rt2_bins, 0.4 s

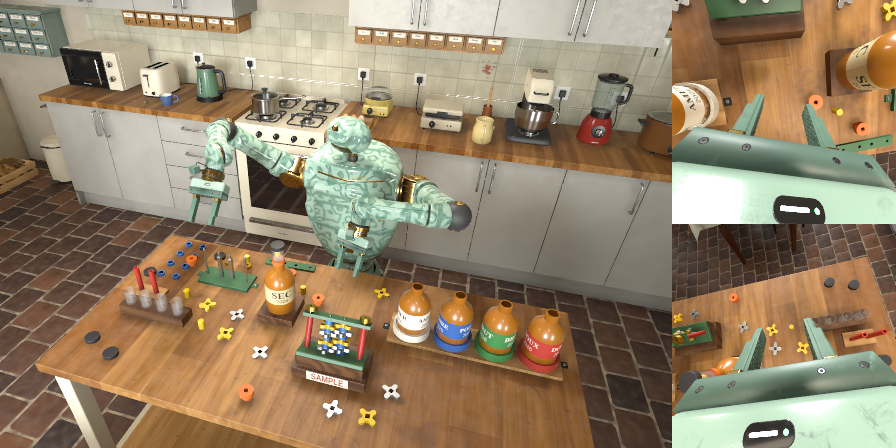R 611 -349 362, 68 0 -73, 1 -100 1, 54. L 513 89 200, 36 -13 -92, -34 -94 0, 54. Base. Camera 1619 345 1106, -81 -22 -54, -27 96 2

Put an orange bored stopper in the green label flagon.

0 128 128 128 128 128 128 130 106 84 71 129 128 135 130 128 128 128
